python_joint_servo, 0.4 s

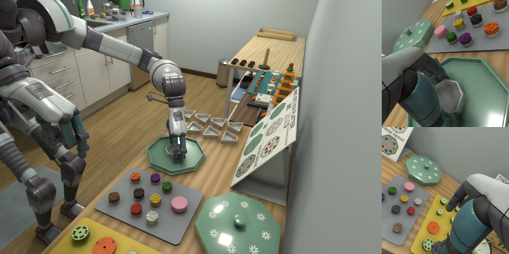R joints 103 68 -58 130 -116 86 -123, 636 -274 284, 0 0 -100, 100 0 0, 47, tips 21 12 153, 22 105 155, 8 54 93. L joints 82 46 -60 104 64 -60 2, 738 114 36, -1 0 -100, -66 75 0, 71, tips 22 -13 153, 33 -105 155, 9 -105 154. Torso joints 402. Base. Camera 1071 -577 647, -31 78 -55, 92 39 5
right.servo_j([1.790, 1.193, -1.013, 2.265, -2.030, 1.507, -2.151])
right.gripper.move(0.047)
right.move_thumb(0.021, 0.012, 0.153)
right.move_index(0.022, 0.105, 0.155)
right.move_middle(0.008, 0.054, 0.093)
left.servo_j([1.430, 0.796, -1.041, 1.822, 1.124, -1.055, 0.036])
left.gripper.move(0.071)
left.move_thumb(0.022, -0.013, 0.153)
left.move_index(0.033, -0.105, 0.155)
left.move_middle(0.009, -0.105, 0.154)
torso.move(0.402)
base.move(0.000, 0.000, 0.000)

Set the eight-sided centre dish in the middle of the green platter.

right.gripper.move(0.048)
right.move_thumb(0.021, 0.011, 0.153)
right.move_middle(0.009, 0.054, 0.093)
left.servo_j([1.428, 0.797, -1.041, 1.823, 1.122, -1.054, 0.035])
left.gripper.move(0.081)
left.move_thumb(0.021, -0.006, 0.153)
left.move_index(0.034, -0.111, 0.155)
left.move_middle(0.009, -0.111, 0.154)
